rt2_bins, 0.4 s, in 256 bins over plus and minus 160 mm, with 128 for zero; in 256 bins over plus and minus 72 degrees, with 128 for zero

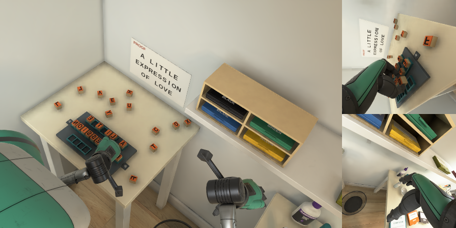R 543 -54 273, 0 0 -100, 100 0 0, 96, tips 15 -12 123, 21 106 124, 4 106 125, -13 107 122, -28 104 102. L 319 346 58, -22 54 -81, -92 -38 -1, 10, tips 15 -28 124, 15 -62 125, 6 -45 63, -10 -42 56, -22 -41 51. Base. Camera 132 -235 1060, 39 50 -77, 87 -47 13

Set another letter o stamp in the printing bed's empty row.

0 128 128 128 128 128 128 0 128 128 128 128 128 128 128 128 128 128 128 128 128 128 128 125 126 124 128 128 130 255 128 128 128 128 128 128 128 128 128 128 128 128 128 128 128 128 128 128
